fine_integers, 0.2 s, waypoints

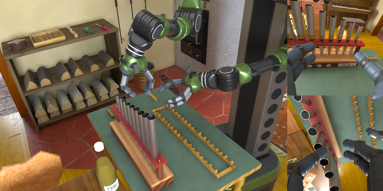R 579 162 290, -10 1 -100, -99 9 10, 28, tips 0 -23 145, 12 22 146, -12 22 146. L 462 127 215, 96 -5 -28, -4 -100 6, 70, tips 0 44 146, 12 -43 147, -12 -43 147. Base. Camera 781 863 767, -24 -79 -56, -93 35 -8
57896,16222,28952,20765,-22650,-1112,2804,0,-2286,14490,1151,2231,14613,-1151,2226,14642,46218,12651,21466,24623,86,18403,6990,0,4408,14570,1152,-4318,14657,-1151,-4267,14651,0,0,0

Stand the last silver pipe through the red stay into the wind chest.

56058,15966,29778,20728,-22606,-1128,2859,0,-2374,14481,1151,2241,14607,-1151,2283,14638,46249,12664,21447,24628,91,18397,7018,0,4398,14554,1152,-4356,14658,-1151,-4287,14646,7,-11,-4
